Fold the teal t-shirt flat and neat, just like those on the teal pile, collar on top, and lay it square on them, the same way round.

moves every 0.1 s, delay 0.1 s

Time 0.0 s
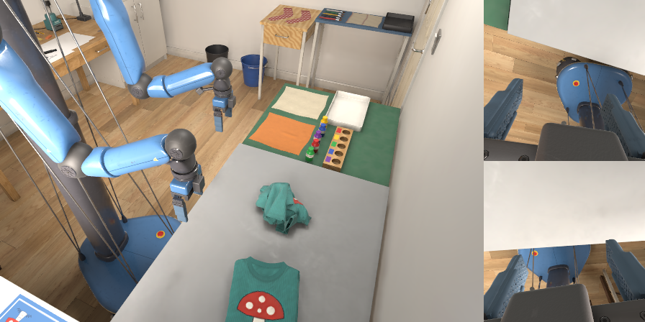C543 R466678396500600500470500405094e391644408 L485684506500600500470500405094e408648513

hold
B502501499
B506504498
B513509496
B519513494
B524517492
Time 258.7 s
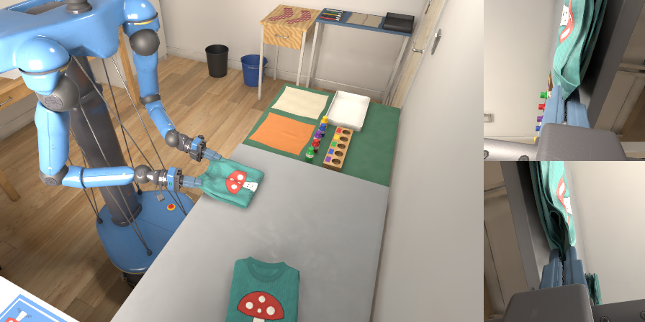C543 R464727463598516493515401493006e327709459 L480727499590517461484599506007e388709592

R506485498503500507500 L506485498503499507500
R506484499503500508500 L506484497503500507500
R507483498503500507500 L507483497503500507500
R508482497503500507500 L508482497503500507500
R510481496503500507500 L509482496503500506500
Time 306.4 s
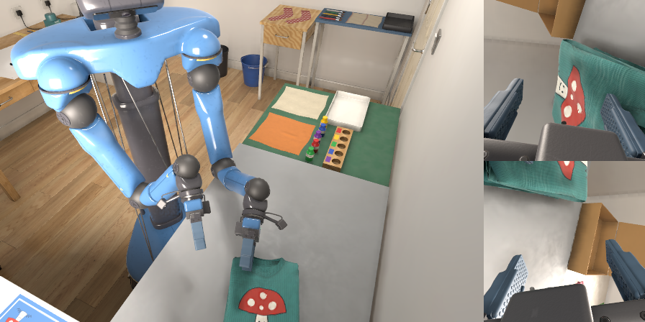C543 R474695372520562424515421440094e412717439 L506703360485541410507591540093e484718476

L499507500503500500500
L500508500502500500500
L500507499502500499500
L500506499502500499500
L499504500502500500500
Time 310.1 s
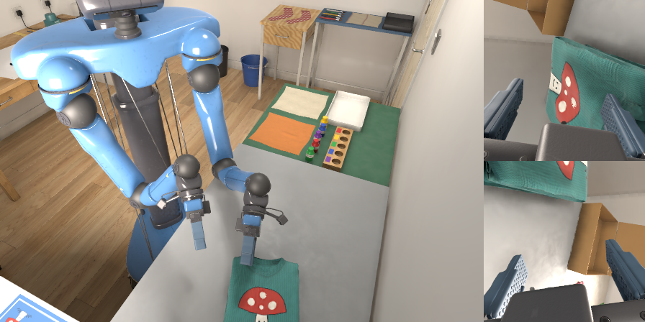C543 R474695372520562424515421440094e412717439 L507701363485547413508588546093e485717475

L503485501504500499500
L507485502505500499500
L512485504505500499500
L516486505506500500500
L520486505506500500500
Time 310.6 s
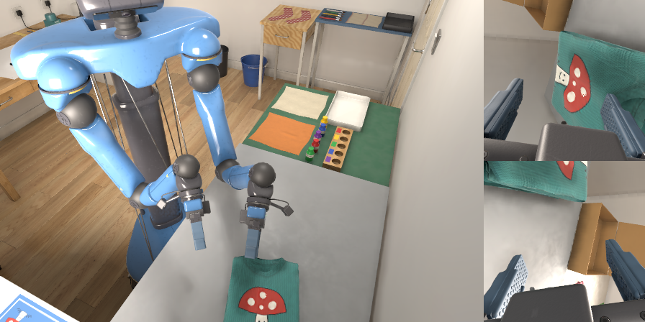C543 R474695372520562424515421440094e412717439 L511693364486554417510584554093e490713468

L524486506506501499500
L528485507506501499500
L531485508506500499500
L534486509506500499500
L538485510506500499500
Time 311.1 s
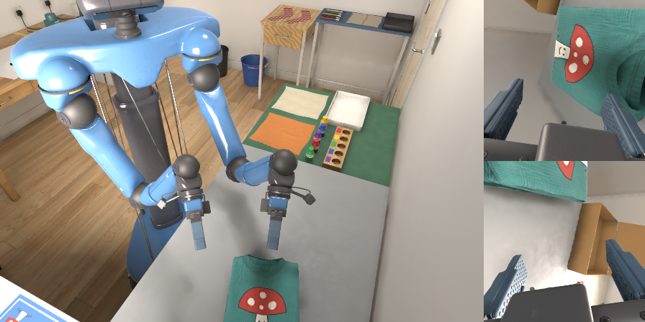C543 R474695372520562424515421440094e412717439 L526685368486564424511577563093e500705461

L541485511506500499500
L542486511506500499500
L535488509505500499500
L525491506503499499500
L513495503
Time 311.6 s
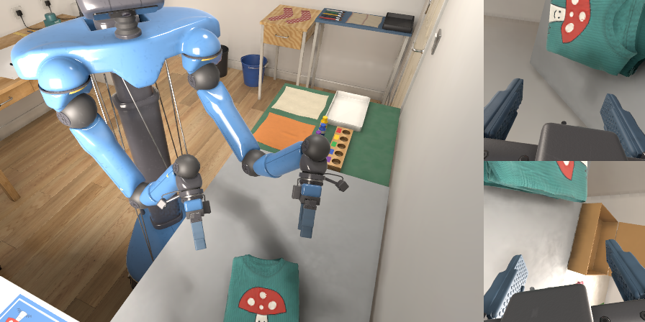C543 R474695372520562424515421440094e412717439 L547678374487572431512570571093e515692457

L504498501
hold
hold
R498499503 L499500506500499500500
R496498506499499500500 L497500513499498500500
R493498509 L496499521498496500500
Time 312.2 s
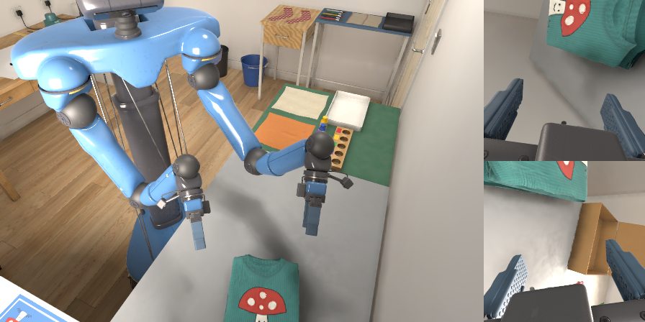C543 R474695372520562424515421440094e412717439 L549678375488572432512569571093e517691457

R491497511498498500500 L496499526497495500500
R490497512498498499500 L495499528497494500500
R490497512498499499500 L495500528497494500500
R491497512499499500500 L496500528497495500500
R491497512499498500500 L496499528498495500500
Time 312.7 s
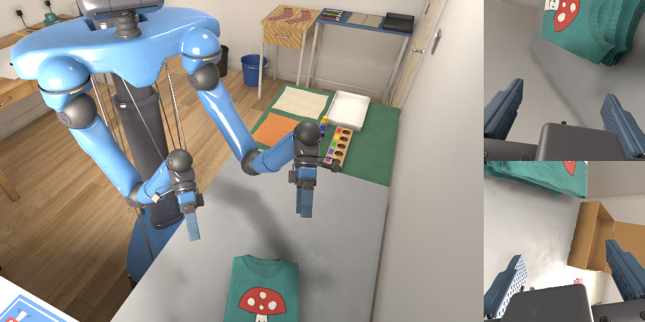C543 R469693378523559422516419443094e407720443 L546678389495568427505573568093e514700466

R491497511498498500500 L496499528498495500500
R491497512498498499500 L495500528497495500500
R490497512 L495500528497494500500
R490497511498499500500 L495499528497494500500
R491497512498498500500 L496499528498495500500
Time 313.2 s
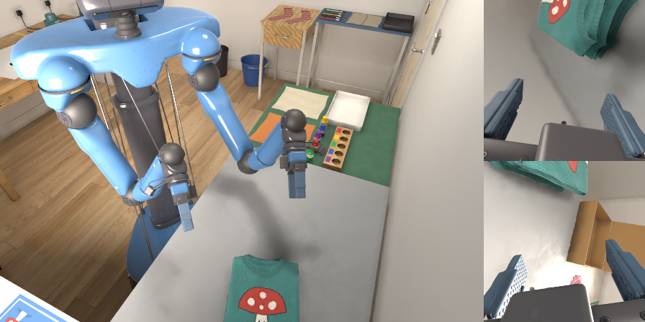C543 R464692385526557422517418446094e402722446 L544677405504564423498577564093e510708476

R491497512 L496500528498495500500
R490497511499499499500 L495500528497495500500
R491497511498498499500 L495500527497495500500
R493498510 L497499522498496500500
R495499507499499500500 L498499516499497500500
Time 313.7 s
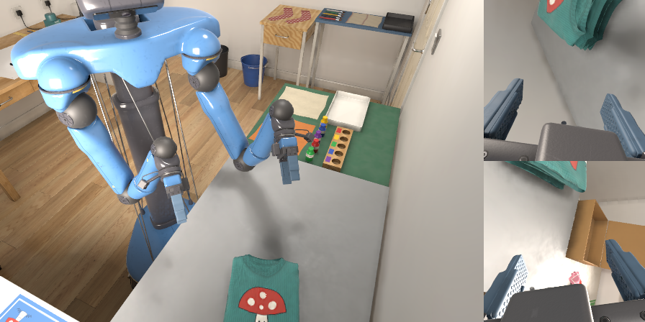C543 R458690391529554421518416449094e396724449 L541677420512560421492580559093e506714486

R497499503 L499500508
hold
hold
hold
R500500500
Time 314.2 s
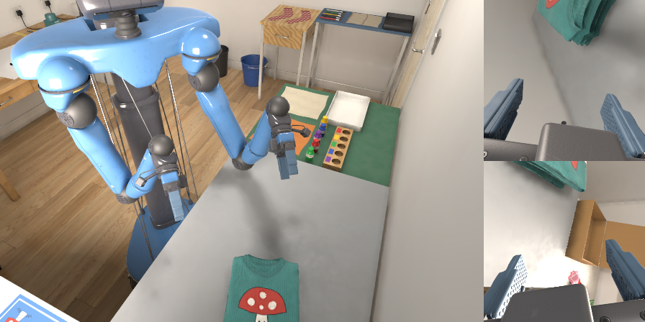C543 R457690393530553421518415450094e395724450 L540677425514559421490581558093e505716488

hold
hold
R500500501
hold
hold
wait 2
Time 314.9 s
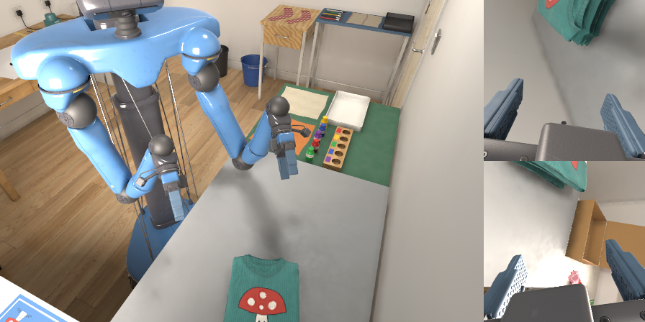C543 R457690393530553421518415450094e395724450 L540677425514559421490581558093e505716488

hold
hold
hold
hold
hold
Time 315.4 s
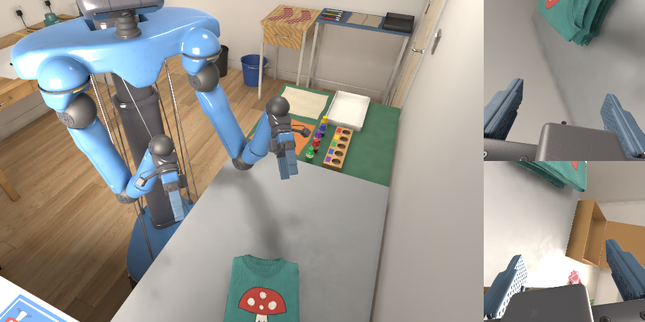C543 R457690393530553421518415450094e395724450 L540677425514559421490581558093e505716488

done
